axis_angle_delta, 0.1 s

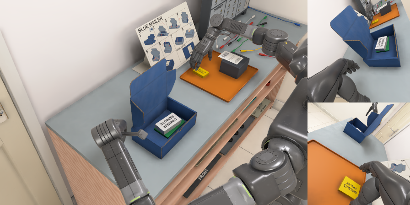R 581 -369 76, 0 0 -100, 13 99 0, 96, tips 15 -15 122, 21 107 124, 4 107 125, -12 108 121, -28 99 105. L 513 317 144, 4 -6 -100, -60 80 -7, 85, tips 15 4 125, 21 -97 126, 4 -97 125, -13 -97 122, -27 -96 107. Base. Camera 28 738 952, 45 -56 -69, -78 -63 0

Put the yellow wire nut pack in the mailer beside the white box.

right position: 0.0 0.0 -2.0; rotation: 0.04 0.28 0.96 0.2; gripper: 8.5; thumb: 0.0 1.3 0.3; index: 0.0 -1.2 0.2; middle: 0.0 -1.1 0.1; ring: 0.0 -1.1 0.1; little: 0.0 -0.8 0.3
left position: 0.0 0.0 0.0; rotation: -0.41 0.91 -0.08 0.1; gripper: 8.5; thumb: 0.0 0.0 0.0; index: 0.0 -0.1 0.0; middle: 0.0 0.0 0.0; ring: 0.0 0.0 0.0; little: 0.0 -0.2 0.0
base: 0.0 0.0 0.0
